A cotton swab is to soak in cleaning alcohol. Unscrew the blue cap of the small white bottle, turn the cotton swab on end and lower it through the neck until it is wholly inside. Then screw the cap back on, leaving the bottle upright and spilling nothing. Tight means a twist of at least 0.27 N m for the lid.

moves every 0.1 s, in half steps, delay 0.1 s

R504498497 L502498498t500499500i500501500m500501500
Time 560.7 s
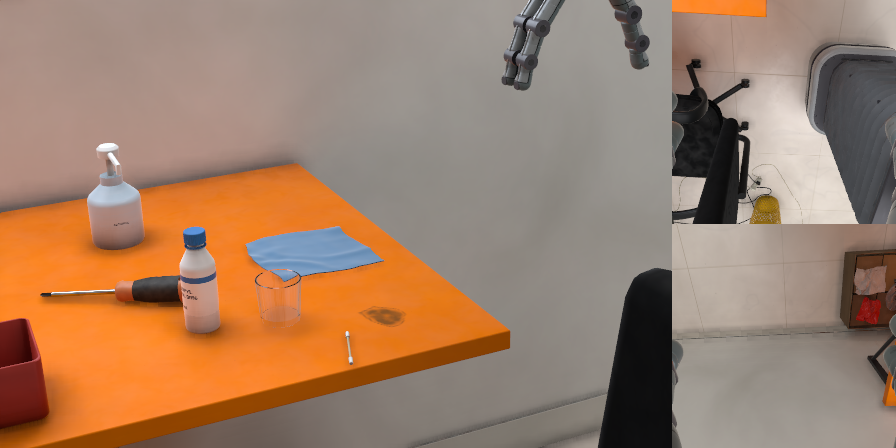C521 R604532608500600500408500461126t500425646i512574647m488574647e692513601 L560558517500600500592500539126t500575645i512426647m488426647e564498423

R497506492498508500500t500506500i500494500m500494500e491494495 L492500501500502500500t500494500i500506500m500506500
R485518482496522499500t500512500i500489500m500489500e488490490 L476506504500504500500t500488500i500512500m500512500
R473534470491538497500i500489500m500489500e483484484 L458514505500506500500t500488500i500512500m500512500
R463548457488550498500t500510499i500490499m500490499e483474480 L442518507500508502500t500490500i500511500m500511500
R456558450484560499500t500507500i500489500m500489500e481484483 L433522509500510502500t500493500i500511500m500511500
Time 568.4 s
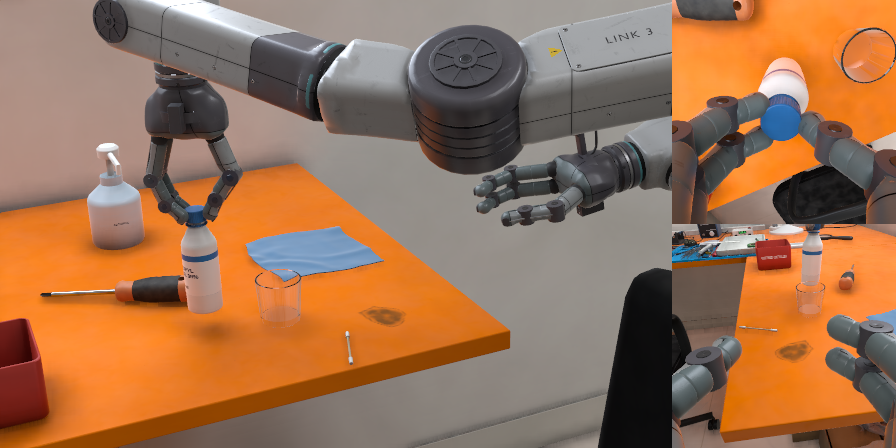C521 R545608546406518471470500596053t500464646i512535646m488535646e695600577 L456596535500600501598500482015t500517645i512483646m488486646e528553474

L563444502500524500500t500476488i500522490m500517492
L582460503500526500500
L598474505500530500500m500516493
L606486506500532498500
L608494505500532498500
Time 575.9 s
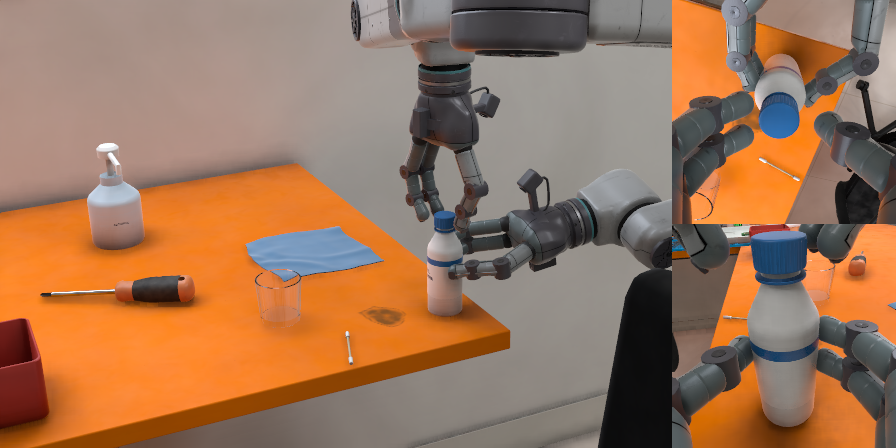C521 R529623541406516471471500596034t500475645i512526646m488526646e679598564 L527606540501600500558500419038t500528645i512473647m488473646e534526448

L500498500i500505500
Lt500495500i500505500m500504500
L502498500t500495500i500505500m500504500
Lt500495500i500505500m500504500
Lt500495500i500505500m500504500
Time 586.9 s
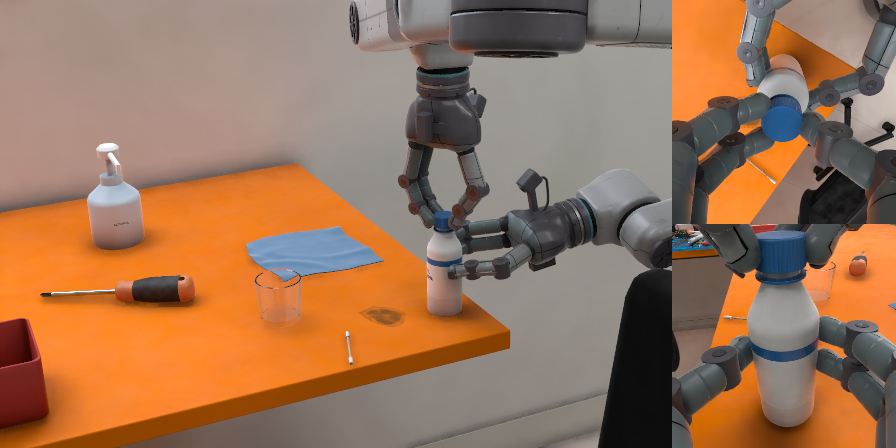C521 R529623541406516471471500596034t500475645i512526646m488526646e679597565 L527607540501600501576500435014t500517644i512484646m488487645e534526449

L502502498498446500500
L502502498498448500500
L500502498500466500500
L500502498500484502500
hold
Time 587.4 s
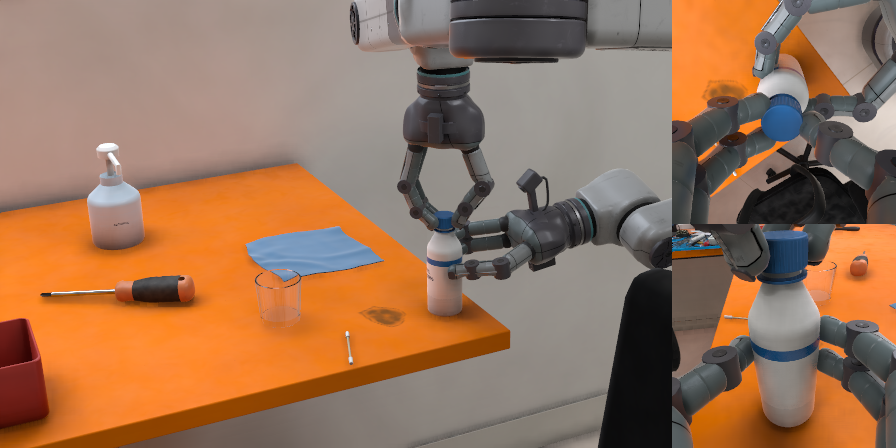C521 R529623541406516471470500595034t500475645i512526646m488526646e679597565 L527607540501600501594500466014t500517644i512484645m488488645e534527448

hold
L500502498500484500500
L500502498500472500500
L502502498498466500500
L502500498498468500500
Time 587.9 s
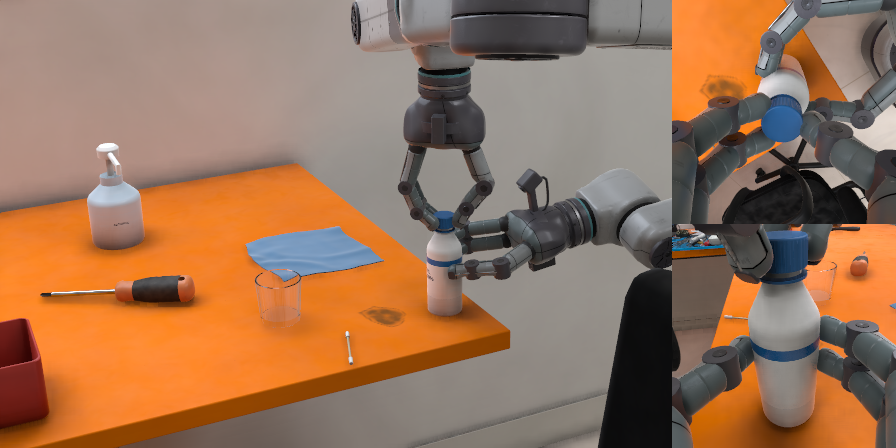C521 R529623541406516470470500595034t500475645i512526646m488527646e679596565 L527607540500600501597500478014t500517644i512485645m488487645e534527448

L500500498500478500500
L500500498500488500500
hold
hold
L499502496500476500500
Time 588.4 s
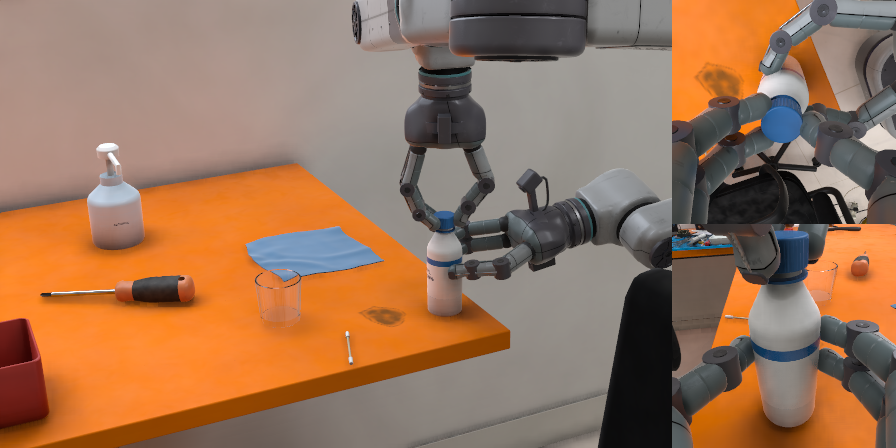C521 R529623541406516470470500595034t500475645i512527646m488527646e679596565 L528607540500600501599500489014t500517644i512485645m488487645e534527448

L501502496500458500500
L501500496500466500500
L499500496498484500500
L500502498
Lt500476488m500514494
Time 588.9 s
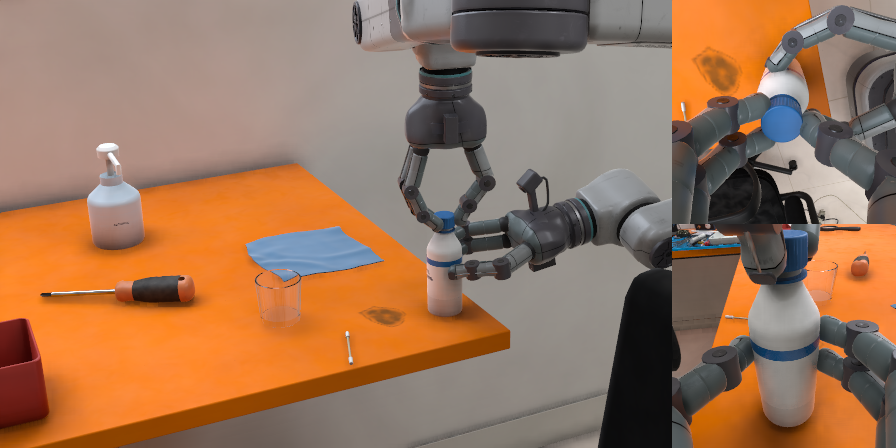C521 R529623541406516471470500595034t500475645i512526646m488526646e679597565 L528607540500600501600500508014t500517644i512484646m488488645e534526448

L502500498500496500500
L502498500500484500500
L504494501500464500500
L504492501500434500500
L504492501500408500500t500481491i500515494m500510496
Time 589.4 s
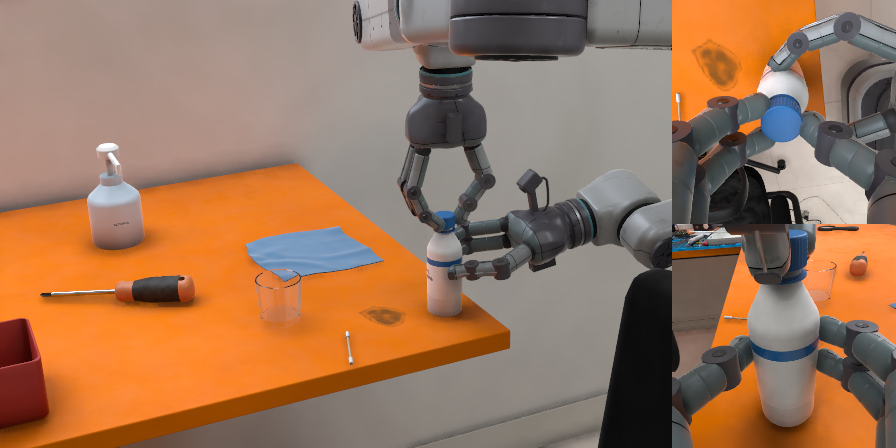C521 R529623541406516471471500596034t500475645i512526646m488526646e679597564 L528607540500600500596500527014t500517644i512484646m488488645e534527449

L504492501500394500500t500483493i500513495m500508497
L502492502500390500500
L502492502500392502500t500480491i500516494m500511496
L502492502500390502500t500478489i500518493m500513494
L502492502500394500500t500476488i500520492m500516493
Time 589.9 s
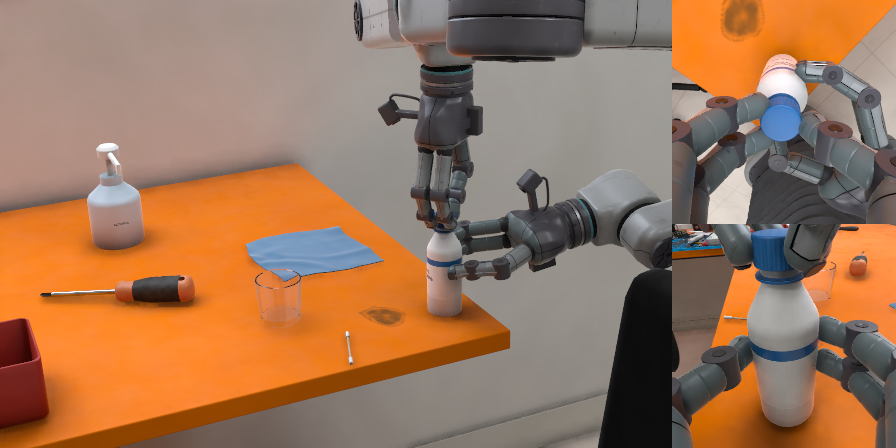C521 R529623541406516471471500596034t500474645i512526646m488526646e679597564 L528607541500600500541500591015t500517645i512483646m488487646e533527449

L500492502500394500500
L500492500500390500500
L500492500500392500500
L500492500500392502500
L500490500500390502500
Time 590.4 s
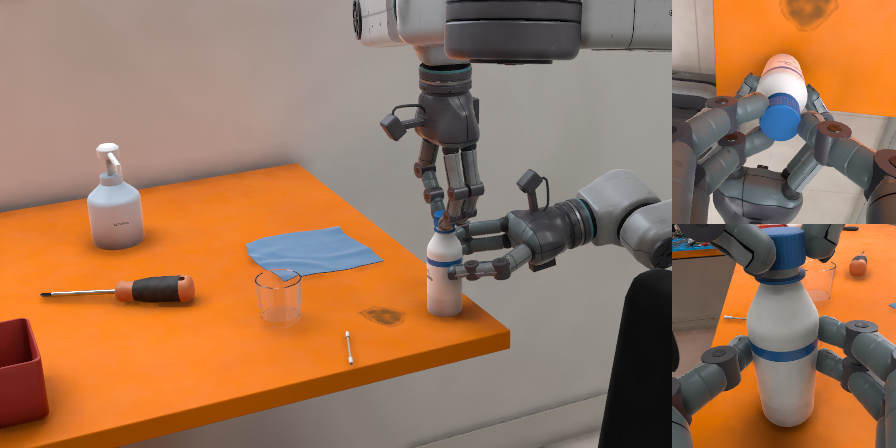C521 R529623541406516471471500596034t500474645i512526646m488526646e679598564 L528606541500600500439500580014t500516644i512483646m488487646e533528450

L500490498500390500500
L500490498500392500500
L500490498500392500500
L502490498500392502500
L501490496500390502500
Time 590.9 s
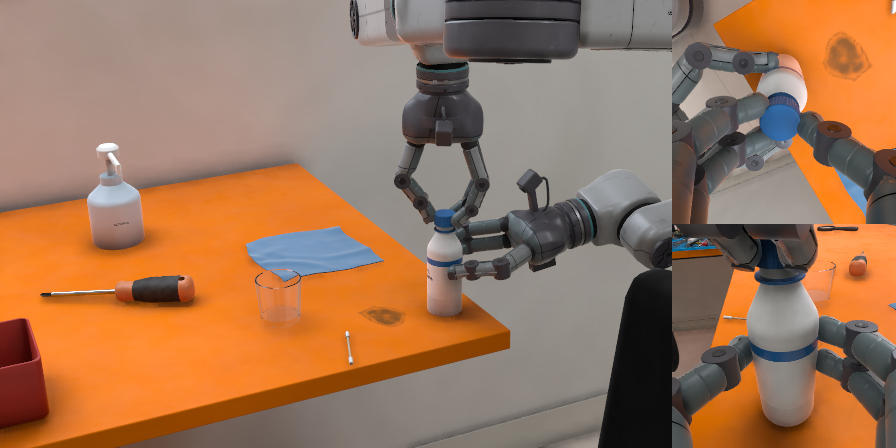C521 R529623541406516471471500596034t500474645i512526646m488526646e679598564 L527606541500600499400500492014t500516644i512483646m488487646e533527450

L501490496500392500500e500504500
L501490496500390500500e500506498
L502488498500392500500
L503488495500392500500
L503488495500398502500
